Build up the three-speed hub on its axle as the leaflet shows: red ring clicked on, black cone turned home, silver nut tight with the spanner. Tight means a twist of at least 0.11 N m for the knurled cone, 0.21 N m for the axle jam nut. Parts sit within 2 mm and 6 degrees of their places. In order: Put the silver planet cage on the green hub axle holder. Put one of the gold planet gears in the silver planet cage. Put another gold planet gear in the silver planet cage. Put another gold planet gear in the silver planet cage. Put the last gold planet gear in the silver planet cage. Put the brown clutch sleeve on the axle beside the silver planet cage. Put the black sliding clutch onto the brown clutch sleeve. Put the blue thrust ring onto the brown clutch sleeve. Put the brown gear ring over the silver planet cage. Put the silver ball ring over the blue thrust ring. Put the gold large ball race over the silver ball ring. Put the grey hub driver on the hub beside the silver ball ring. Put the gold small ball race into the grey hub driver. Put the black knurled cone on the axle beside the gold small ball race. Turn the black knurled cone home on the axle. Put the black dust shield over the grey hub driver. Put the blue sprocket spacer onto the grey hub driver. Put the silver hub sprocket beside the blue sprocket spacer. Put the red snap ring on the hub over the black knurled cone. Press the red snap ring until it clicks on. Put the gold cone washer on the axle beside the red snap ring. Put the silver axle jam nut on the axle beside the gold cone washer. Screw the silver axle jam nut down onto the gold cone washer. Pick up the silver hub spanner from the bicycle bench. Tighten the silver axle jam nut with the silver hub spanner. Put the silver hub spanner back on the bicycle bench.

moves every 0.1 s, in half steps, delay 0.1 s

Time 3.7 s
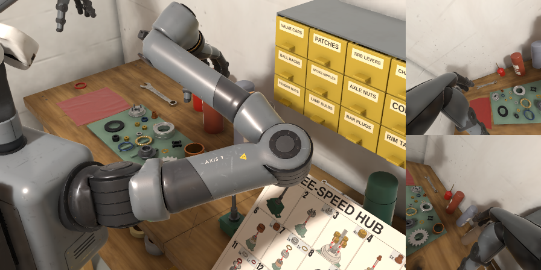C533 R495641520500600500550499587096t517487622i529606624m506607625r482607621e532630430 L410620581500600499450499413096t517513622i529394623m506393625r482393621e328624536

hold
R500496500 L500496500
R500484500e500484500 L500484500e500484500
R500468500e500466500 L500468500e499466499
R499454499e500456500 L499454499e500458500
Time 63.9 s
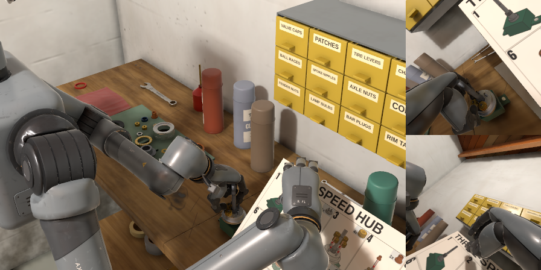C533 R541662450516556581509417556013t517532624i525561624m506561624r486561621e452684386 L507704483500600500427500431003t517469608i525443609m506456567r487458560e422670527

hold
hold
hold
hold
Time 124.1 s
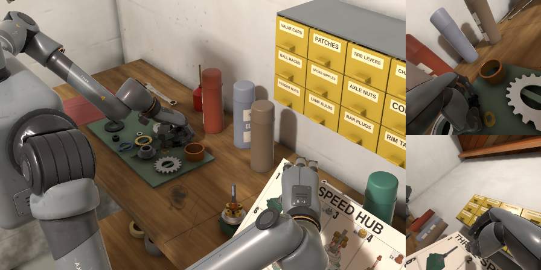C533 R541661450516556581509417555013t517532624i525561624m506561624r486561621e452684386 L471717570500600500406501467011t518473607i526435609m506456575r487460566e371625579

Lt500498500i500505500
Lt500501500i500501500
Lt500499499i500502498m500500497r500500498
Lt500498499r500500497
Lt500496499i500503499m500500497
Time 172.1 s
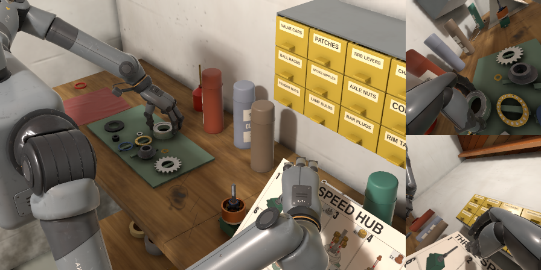C533 R541662450516556581509417556013t517532624i525561624m506561624r486561621e452684386 L461710585501600500405500530059t517491624i527416625m506417625r487459558e368610579

L500458497m500509498r500499499
L503446492
L507438484
L515444465
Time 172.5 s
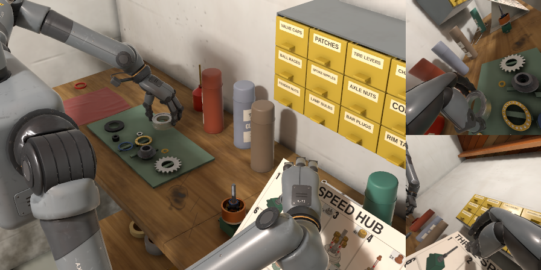C533 R541661450516556581509417556013t517532624i525561624m506561624r486561621e452684386 L461701584501600500405501530058t517492624i527416625m506417625r486458557e365607578

L527452445e506476497
L537464424e520480500
L545472409e528488503
L548476401e535496504
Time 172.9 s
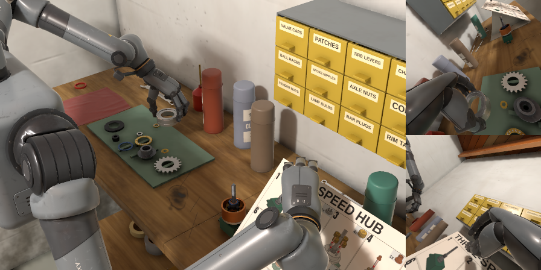C533 R541661450516556581509417556013t517532624i525561624m506561624r486561621e452684386 L468691571500600500405500530058t517492624i527416625m506417625r486458557e365602577

L545476401e538500504
L545476401e544506504
L545476404499502499500e550512504
L546474402e554512503
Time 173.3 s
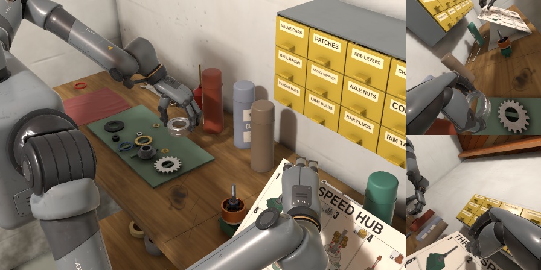C533 R541662450516556581509417556013t517532624i525561624m506561624r486561621e452684386 L478687549500600501405500531058t517492624i527416625m506417625r486458557e374602578

L546474402e564510498
L546476405
L545474404
L545476404
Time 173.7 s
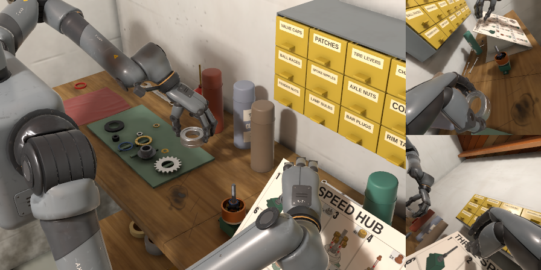C533 R541662450516556581509417556013t517532624i525561624m506561624r486561621e452684386 L488682528500600500405500531058t517492624i527416625m506417625r486458557e387604578

L545476404
L546476405e585504471
L545476404e582494466
L545478407
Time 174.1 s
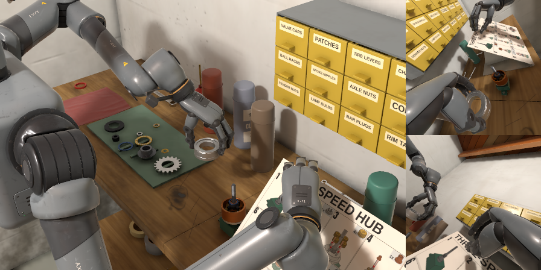C533 R541661450516556581509417556013t517532624i525561624m506561624r486561621e452684386 L497677507500600500405500531058t517492624i527416625m506417625r486458557e405606573

L542484409
L541488414499502499500
L537496421
L528502438
